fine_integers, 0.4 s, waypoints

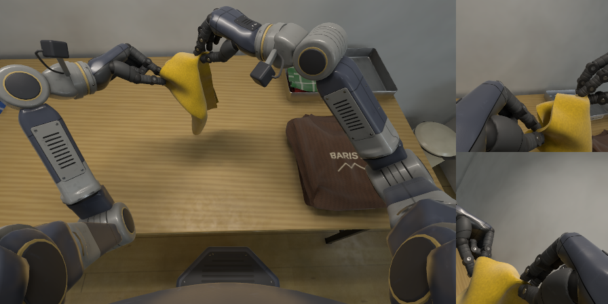R 514 54 1176, 28 61 -74, 51 56 66, 0, tips 17 36 124, 22 52 126, 5 50 127, -13 47 122, -27 49 109. L 492 151 1129, 7 -82 -57, -98 4 -18, 0, tips 15 -38 125, 17 -52 126, 6 -45 63, -10 -43 56, -22 -41 51. Base. Head 0 60. Camera 100 0 1480, 49 0 -87, 0 -100 0
51359,5424,117586,9301,27099,11039,15,1726,3566,12414,2175,5184,12614,494,4978,12701,-1274,4676,12181,-2725,4929,10941,49247,15127,112917,15700,-17965,10098,0,1530,-3792,12521,1731,-5230,12595,644,-4503,6271,-960,-4251,5608,-2174,-4150,5100,0,0,0,2,10503

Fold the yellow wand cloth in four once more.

49758,3184,115555,11622,26556,10414,1,2027,7385,10411,1802,2594,11352,499,3526,11854,-1274,4671,12182,-2800,4998,10935,48242,13588,112992,16771,-19782,9546,21,1683,-6252,11549,2041,-2921,11572,647,-4429,6283,-969,-4273,5595,-2132,-4106,5158,22,-13,-4,-14,10505
